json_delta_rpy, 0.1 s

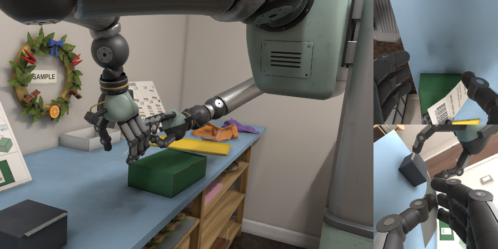R 401 76 192, 7 99 -12, 41 8 91, 0, tips 0 -8 145, 23 3 146, 0 7 147, -23 5 146. L 384 209 178, 6 -28 -96, 100 5 5, 66, tips 0 43 145, 23 -41 147, 0 -41 147, -23 -40 147. Base. Camera -128 791 391, 50 -85 -18, -85 -52 8

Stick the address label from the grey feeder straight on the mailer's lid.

{"right": {"position": {"x": 2.0, "y": -23.3, "z": -0.9}, "rotation": {"roll": 0.4, "pitch": -0.8, "yaw": -0.4}}, "left": {"position": {"x": 13.8, "y": -20.7, "z": 3.9}, "rotation": {"roll": 1.5, "pitch": -0.1, "yaw": 0.4}, "grip": 0.53}}
